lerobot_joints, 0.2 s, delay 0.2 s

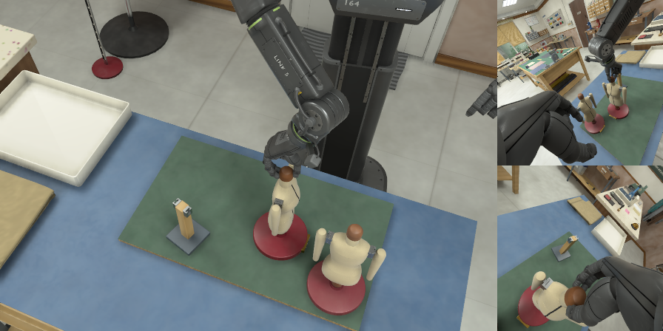R joints 115 15 -136 88 108 -76 154, 532 -140 290, 2 22 -97, -10 -97 -22, 24, tips 12 19 104, 20 56 105, 5 56 105, -8 35 47, -18 35 43. L joints 135 71 -122 122 116 -52 15, 433 190 464, -18 -26 -95, -82 57 0, 24, tips 12 -14 104, 13 -64 106, 5 -37 62, -8 -34 56, -18 -33 50. Torso joints 872. Base. Camera 1134 -91 1149, -57 -12 -81, -20 98 0
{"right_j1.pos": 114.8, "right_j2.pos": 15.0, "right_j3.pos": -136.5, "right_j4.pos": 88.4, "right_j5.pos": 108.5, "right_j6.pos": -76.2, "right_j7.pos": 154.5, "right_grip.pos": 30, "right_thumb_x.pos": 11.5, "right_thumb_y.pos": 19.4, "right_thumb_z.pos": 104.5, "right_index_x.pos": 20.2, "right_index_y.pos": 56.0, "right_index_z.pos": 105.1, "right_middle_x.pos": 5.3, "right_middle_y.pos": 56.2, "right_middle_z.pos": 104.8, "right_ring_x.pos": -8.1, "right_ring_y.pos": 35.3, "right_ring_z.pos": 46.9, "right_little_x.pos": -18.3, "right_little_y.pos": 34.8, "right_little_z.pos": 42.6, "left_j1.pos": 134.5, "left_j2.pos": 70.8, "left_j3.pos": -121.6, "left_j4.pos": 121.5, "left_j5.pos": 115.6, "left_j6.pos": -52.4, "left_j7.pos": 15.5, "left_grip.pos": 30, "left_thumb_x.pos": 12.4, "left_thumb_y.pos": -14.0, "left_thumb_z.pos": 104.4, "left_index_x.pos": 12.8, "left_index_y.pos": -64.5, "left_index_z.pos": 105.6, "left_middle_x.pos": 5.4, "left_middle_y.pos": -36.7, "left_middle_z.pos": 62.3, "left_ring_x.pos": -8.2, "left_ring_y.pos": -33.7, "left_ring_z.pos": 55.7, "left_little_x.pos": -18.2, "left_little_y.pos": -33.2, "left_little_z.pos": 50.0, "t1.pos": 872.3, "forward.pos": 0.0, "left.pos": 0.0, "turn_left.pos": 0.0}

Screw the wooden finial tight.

{"right_j1.pos": 114.8, "right_j2.pos": 14.4, "right_j3.pos": -136.9, "right_j4.pos": 87.2, "right_j5.pos": 110.8, "right_j6.pos": -76.8, "right_j7.pos": 157.2, "right_grip.pos": 11, "right_thumb_x.pos": 13.3, "right_thumb_y.pos": 40.0, "right_thumb_z.pos": 98.3, "right_index_x.pos": 18.4, "right_index_y.pos": 45.8, "right_index_z.pos": 102.2, "right_middle_x.pos": 4.8, "right_middle_y.pos": 47.4, "right_middle_z.pos": 101.7, "right_ring_x.pos": -8.2, "right_ring_y.pos": 35.0, "right_ring_z.pos": 47.1, "right_little_x.pos": -18.1, "right_little_y.pos": 34.8, "right_little_z.pos": 42.5, "left_j1.pos": 134.6, "left_j2.pos": 70.9, "left_j3.pos": -121.6, "left_j4.pos": 121.6, "left_j5.pos": 115.6, "left_j6.pos": -52.4, "left_j7.pos": 15.5, "left_grip.pos": 30, "left_thumb_x.pos": 12.5, "left_thumb_y.pos": -14.1, "left_thumb_z.pos": 104.4, "left_index_x.pos": 12.9, "left_index_y.pos": -63.9, "left_index_z.pos": 105.6, "left_middle_x.pos": 5.4, "left_middle_y.pos": -36.7, "left_middle_z.pos": 62.4, "left_ring_x.pos": -8.2, "left_ring_y.pos": -33.8, "left_ring_z.pos": 55.8, "left_little_x.pos": -18.1, "left_little_y.pos": -33.2, "left_little_z.pos": 50.1, "t1.pos": 872.2, "forward.pos": 0.0, "left.pos": 0.0, "turn_left.pos": 0.0}
